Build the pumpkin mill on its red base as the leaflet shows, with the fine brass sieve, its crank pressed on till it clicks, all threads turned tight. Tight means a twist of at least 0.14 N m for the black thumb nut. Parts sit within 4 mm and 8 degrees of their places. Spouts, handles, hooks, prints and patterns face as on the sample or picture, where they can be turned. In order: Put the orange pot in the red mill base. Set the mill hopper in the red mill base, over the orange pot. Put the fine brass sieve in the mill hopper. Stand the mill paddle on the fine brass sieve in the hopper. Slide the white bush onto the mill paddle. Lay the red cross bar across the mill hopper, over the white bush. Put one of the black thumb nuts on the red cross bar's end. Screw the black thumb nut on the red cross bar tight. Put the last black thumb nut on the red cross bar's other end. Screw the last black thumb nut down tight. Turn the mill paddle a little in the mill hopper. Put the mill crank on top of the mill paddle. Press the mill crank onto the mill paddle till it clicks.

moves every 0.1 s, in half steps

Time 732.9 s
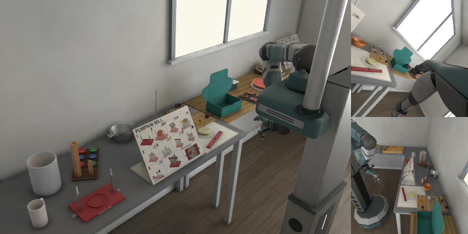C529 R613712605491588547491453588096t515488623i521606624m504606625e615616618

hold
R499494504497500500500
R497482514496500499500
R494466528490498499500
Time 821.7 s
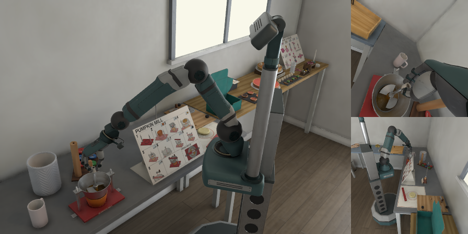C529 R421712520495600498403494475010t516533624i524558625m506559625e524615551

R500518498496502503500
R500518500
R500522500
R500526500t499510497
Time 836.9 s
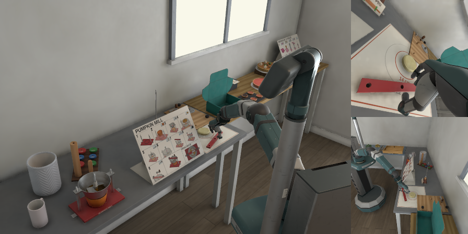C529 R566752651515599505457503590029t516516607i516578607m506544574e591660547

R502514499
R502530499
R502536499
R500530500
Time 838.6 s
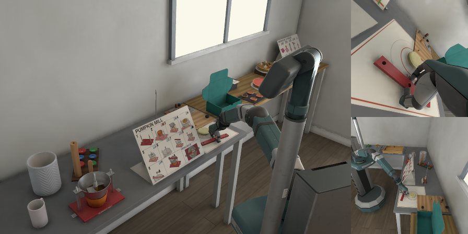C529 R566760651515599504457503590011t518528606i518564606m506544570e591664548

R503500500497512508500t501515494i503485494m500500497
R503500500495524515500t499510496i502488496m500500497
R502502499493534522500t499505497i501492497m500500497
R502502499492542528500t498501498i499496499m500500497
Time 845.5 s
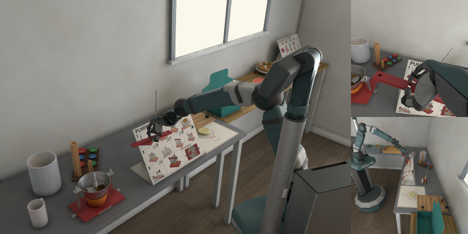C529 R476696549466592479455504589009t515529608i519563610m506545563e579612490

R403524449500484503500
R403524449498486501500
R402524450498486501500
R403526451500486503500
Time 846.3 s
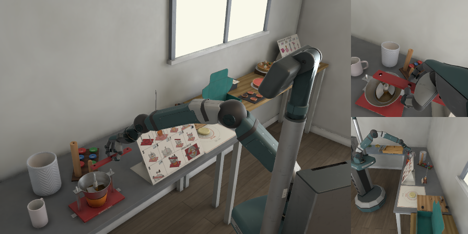C529 R438706529470591472438504578009t516529608i519563610m506545563e552630492

R413528454500490503500
R424528460500492503500
R445526473500494503500
R469522485
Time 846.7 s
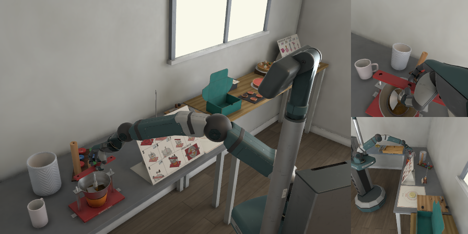C529 R422712521472591470433504574009t516529608i519563610m506545563e541643491

R486512493
R496502498500500500500
hold
hold
hold
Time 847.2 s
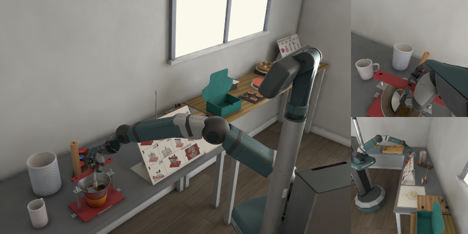C529 R420714520472591469432504574009t516529608i519563610m506545563e539646491

hold
hold
R501498502
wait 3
R503504500498502504500
R503510500497506508500
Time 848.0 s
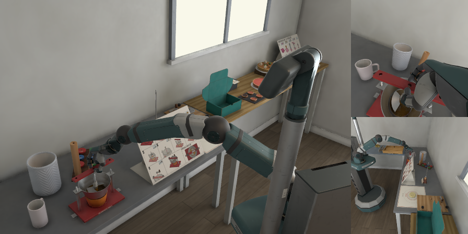C529 R420715520469590469434503575009t516529608i519563610m506545563e540645491

R502514499495508510500t504522486i504477484
R500516500494508511500
R500516500497506508500
R501516502
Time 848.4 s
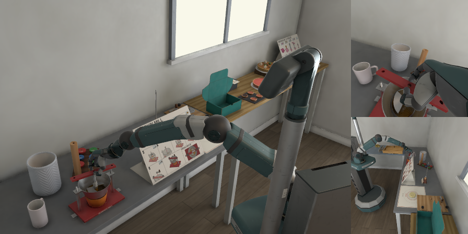C529 R420718520462587468437501578010t518529608i517563609m506545563e540644490

R500516500
R499514498
hold
R500502500
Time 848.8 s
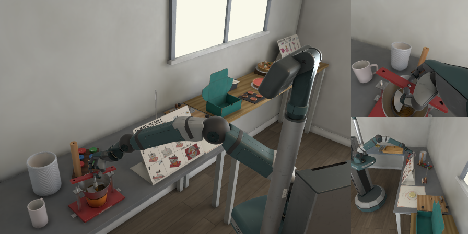C529 R420720519462587468437501578010t518529608i517563609m506545563e539646491

hold
hold
R500498500506494500500
R502500499513488500500
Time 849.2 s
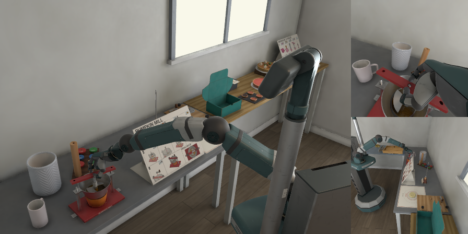C529 R420721519463588470435499576010t518529608i517563609m506545563e539646491

R502504499517484498500
R500506500520482499500
R500510500516486500500
R500514500507492499500
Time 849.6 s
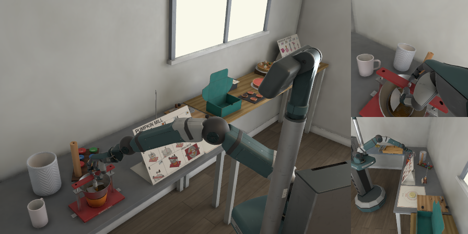C529 R420723520467591477427491568010t518529608i517563609m506545563e539646490

R499516498
R499518498
R502518499
R502518499
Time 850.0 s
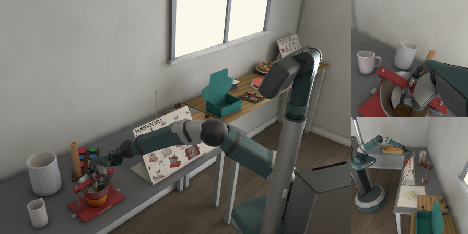C529 R420727519468592477426491567010t519529608i518563609m506545563e538648491

R500510500
hold
Rt500522485
hold
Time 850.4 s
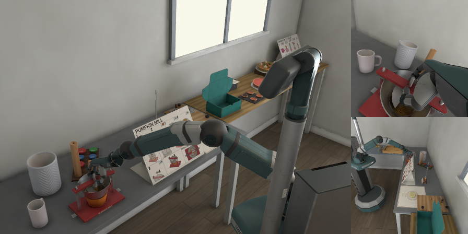C529 R420728519467592477426491567010t519529608i518563609m506545563e538649491

Rt500518489i504482489
Rt500506497i501493497
Rt500499500i500501500
Rt500496500i500503500
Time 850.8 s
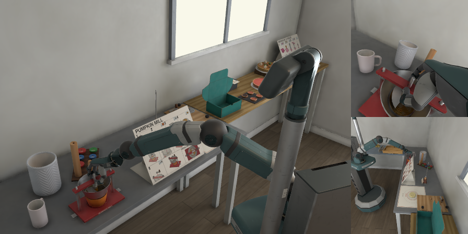C529 R420728519467592477426491567010t518528608i517563609m506545563e538649491

Rt500494501i499506500
Rt498488501i498514499m500499505
Rm500500506
Rt498495498i500507498m500500507
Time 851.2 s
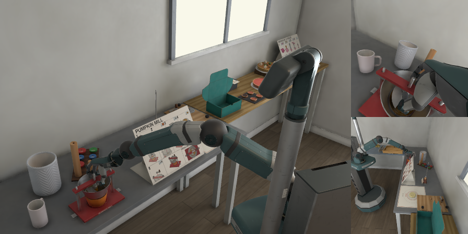C529 R420728519467592477426491567028t517517609i516576608m506544568e538649491

Ri500502499m500500506
Rm500499505
R500498500
R500486500m500500502
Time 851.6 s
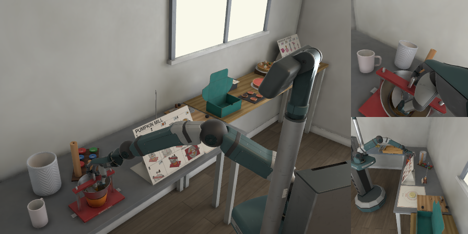C529 R420728519468592477426491567027t516517607i516577608m506543574e538649491

R501472502
R503454500
R502444499
R500436500
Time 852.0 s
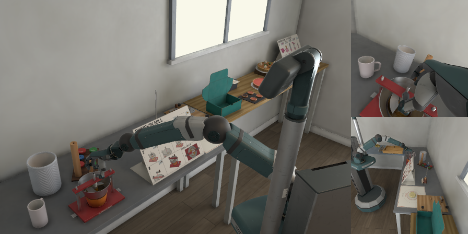C529 R420717519467592477426491567028t516517607i516577608m506544574e540645490

R500436500
R500448500
R500466500
R500482500
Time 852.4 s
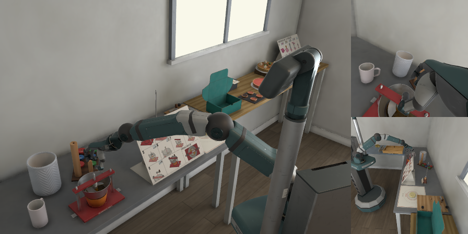C529 R420708519467592477426491567028t516517607i516577608m506544574e542641489

hold
hold
hold
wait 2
B505500502
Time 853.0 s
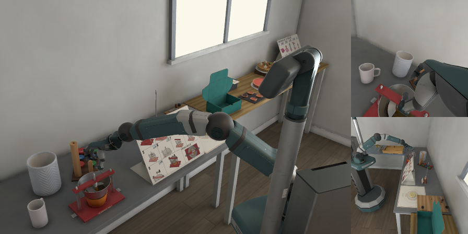C529 R420707519467592477426491567028t516517607i516577608m506544574e542641489

B513500504
R500502503500500500500 B524500508
B533500511
B541501514
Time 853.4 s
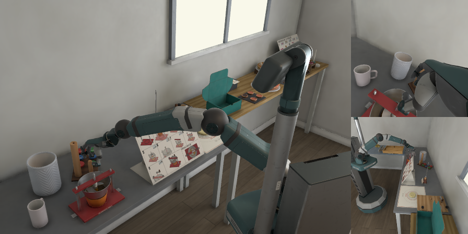C529 R416707524468592476425491566028t516517607i516577608m506544574e538641497

B548501516
B556501517
B561501518
B564501521
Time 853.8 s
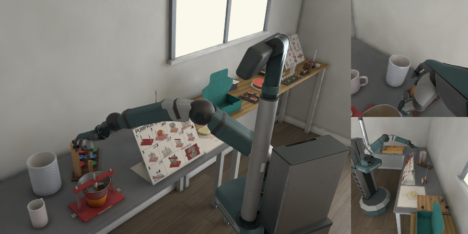C529 R403707538469592474421491561028t516517607i516577608m506544574e529641515

B567501522
B569502523
R498500501 B569502522
B568501520
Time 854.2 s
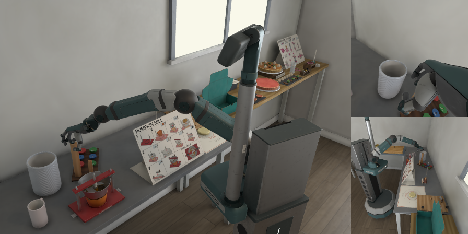C529 R387707551471592472417491555028t516517607i516577608m506544574e514641536

B564501519
B561501520
B555501519
R503498501 B549501516
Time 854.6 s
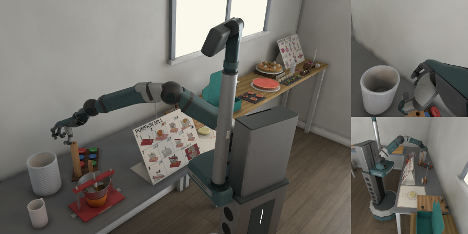C529 R375707561473592471415491551028t516517607i516577608m506544574e501641556

R503498501 B541501513
B532501509
B523500506
B514500503
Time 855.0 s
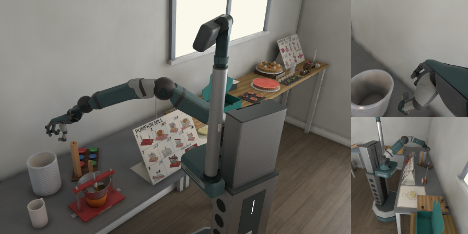C529 R367707567474592470413491548028t516517607i516577608m506544574e493641566

hold
hold
hold
hold
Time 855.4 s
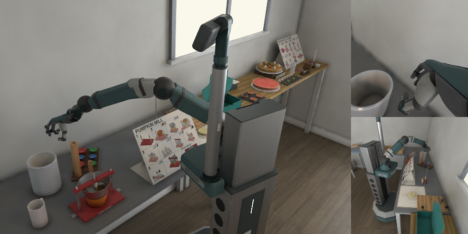C529 R366707567474592470413491548028t516517607i516577608m506544574e492641567

hold
R500500500
hold
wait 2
E496498
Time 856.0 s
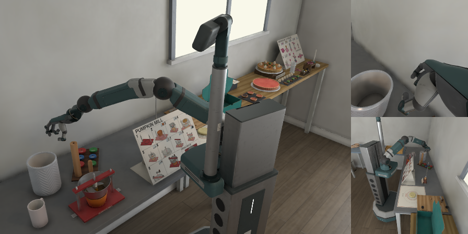C529 R366707567474592470413491548028t516517607i516577608m506544574e492641567

E476493
E445484
E414475
E397470
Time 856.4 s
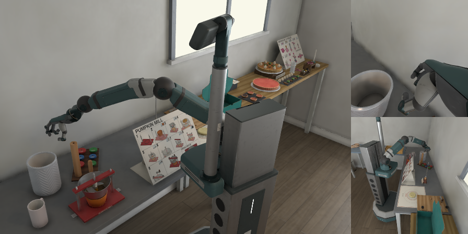C529 R366707567474592470413491548028t516517607i516577608m506544574e492641567

E399471
E423478
hold
hold
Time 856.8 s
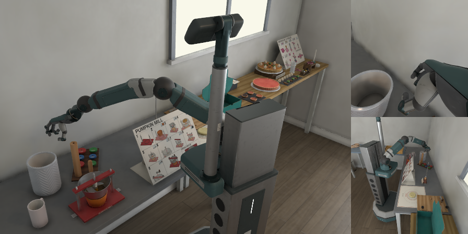C529 R366707567474592470413491548028t516517607i516577608m506544574e492641567

hold
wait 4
Ri500500501
Rt502496507i499506509
Rt503487515i498516516
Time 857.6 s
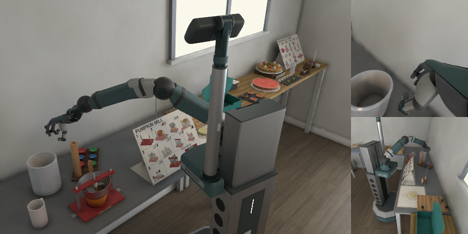C529 R366707567474592470413491548029t516517608i516578610m506544574e492641567

Rt500477516i499521515
Rt497476510i501521507
Rt497483502i501512501
Ri501506499
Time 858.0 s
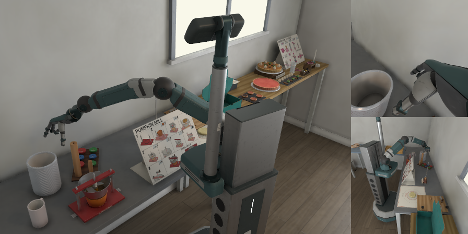C529 R366707567474592470413491548068t515491624i515604624m506544574e492641567

Rt500497499
hold
R500492500t500514501i500489501
R500476500t500517501
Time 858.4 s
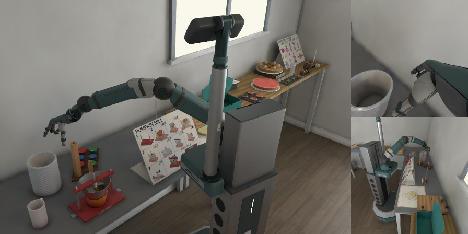C529 R366707567474592470413491548068t515491624i515603625m506544574e492641567

R502452501i500487501
R502424501t500512500i500487500
R507404504t500514500i500487500
R518398508t500514500i500488500
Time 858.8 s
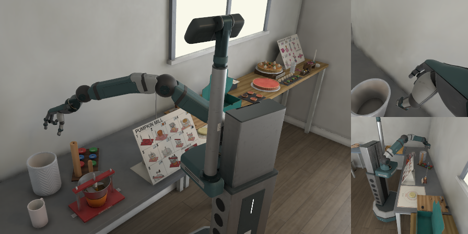C529 R366695568474592470413491548043t515507624i515587625m506544574e495637567

R537402517501502498500t500505500i500489500
R559418530504502498500t500502500i500495500
R579442539504502498500t500501500i500495500
R592468544504504498500t500502500
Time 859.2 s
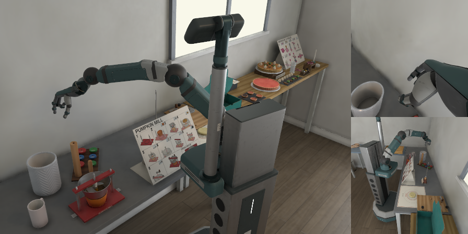C529 R376676573474592472413491549028t515516624i516576625m506544574e507625568

R597486547505504496500t500501500
R599496548505504496500t501511498i501489498m500500498
R600500551505506496500t500503500i500497500m499500500
R600500551505506496500t499500500i499502500m500500501
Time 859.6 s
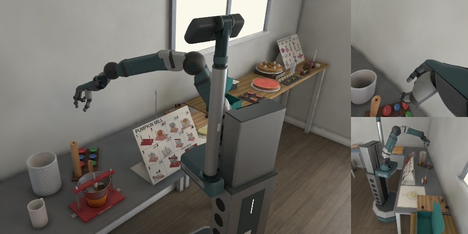C529 R397673583474594476415490552019t516522624i516569625m506544573e525612569

R598500550505508496500t499496501i499506501m500500501
R598500550504508493500
R600502551504508493500
R602502552504510493500
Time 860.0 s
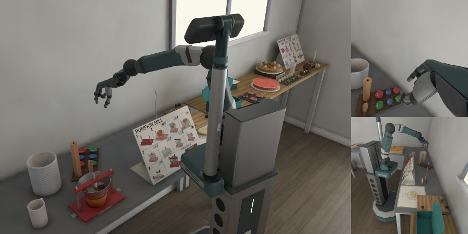C529 R421673594476595481418491557024t515520624i515574625m506544574e542606568

R602500552503512495500
R601500554505512496500
R601500554506512494500
R601500554504514493500
